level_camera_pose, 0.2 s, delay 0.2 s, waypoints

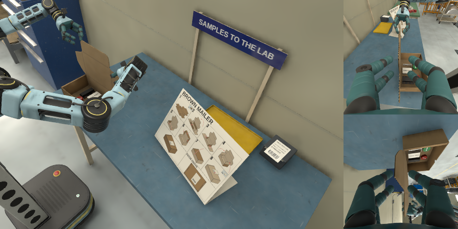R -214 731 909, -47 71 52, -76 -3 -65, 30, tips 19 -23 132, 19 23 131, -19 23 131, -19 -23 131. L -462 647 1114, 67 47 -57, -63 -3 -77, 30, tips 19 23 131, 19 -23 131, -19 -23 131, -19 23 131. Base. Camera 956, 4 73 68, 100 -6 0
R446683477453571552424497435030t500500500i500500500m500500500r500500500 L385662529567547443437497423030t500500500i500500500m500500500r500500500 B500500500

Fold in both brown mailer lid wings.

R442690482453571552424497435018t500505499i500496499m500496499r500504499 L389665525567548443436497423020t500498499i500504499m500505499r500496499
